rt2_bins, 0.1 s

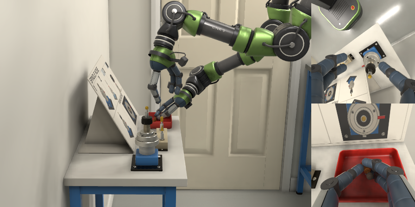R 535 -311 36, 77 -6 -64, -8 -100 0, 0, tips 0 -7 145, 12 7 146, -12 10 147. L 575 107 244, -13 -12 -99, 73 66 -17, 60, tips 0 39 145, 12 -38 146, -12 -39 146. Base. Camera 789 1486 626, -13 -95 -28, -99 13 0

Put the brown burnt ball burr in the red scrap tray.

0 129 128 128 128 128 128 255 128 128 128 128 128 128 128 128 128 128 128 128 128 128 128 134 128 128 128 128 128 128 128 128 128 128 128 128
